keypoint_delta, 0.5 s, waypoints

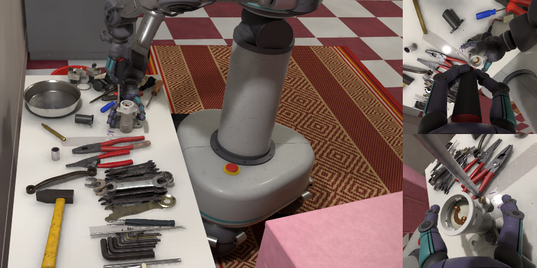R -103 791 1150, 0 50 -87, -87 44 25, 83, tips 0 -49 96, 8 48 97, -8 48 97. L -129 676 1165, -1 100 2, 73 0 68, 7, tips 0 10 95, 8 -5 95, -8 -12 96. Camera 838, 7 58 81, 99 -11 0

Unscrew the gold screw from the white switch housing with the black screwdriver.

R500500500t500500500i500500500m500500500 L501499500503501473506501526t500480488i500507497m500521488
